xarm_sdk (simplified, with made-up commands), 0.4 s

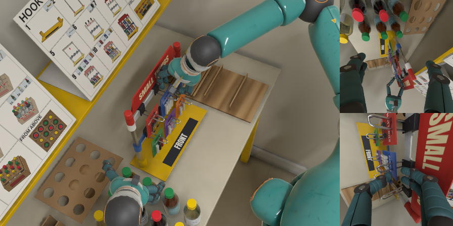R 537 -197 293, 46 1 -89, 89 2 46, 19, tips 0 -18 146, 12 18 147, -12 17 147. L 481 94 302, 36 -54 -76, 93 12 35, 126, tips 0 75 145, 12 -74 147, -12 -74 147. Base. Camera 171 353 1208, 30 -44 -85, -88 -48 -6
right.set_servo_cartesian([536.6, -196.8, 292.8, 152.4, 0.0, 91.0])
right.set_gripper_position(126)
right.move_thumb(0.0, -18.3, 145.6)
right.move_index(11.5, 17.5, 147.0)
right.move_middle(-11.5, 17.5, 146.7)
left.set_servo_cartesian([481.3, 94.3, 302.3, 155.4, 32.9, 83.5])
left.set_gripper_position(850)
left.move_thumb(0.0, 75.1, 145.4)
left.move_index(11.5, -74.0, 146.6)
left.move_middle(-11.5, -74.0, 146.6)
base.move(0.0, 0.0, 0.0)

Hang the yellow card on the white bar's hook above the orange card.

right.set_servo_cartesian([508.3, -210.4, 329.1, 152.9, 0.0, 91.1])
right.move_thumb(0.0, -19.2, 145.5)
right.move_index(11.5, 17.7, 147.0)
right.move_middle(-11.5, 16.9, 146.7)
left.set_servo_cartesian([481.3, 94.4, 302.7, 155.4, 32.9, 83.5])
base.move(0.2, 0.0, 0.0)
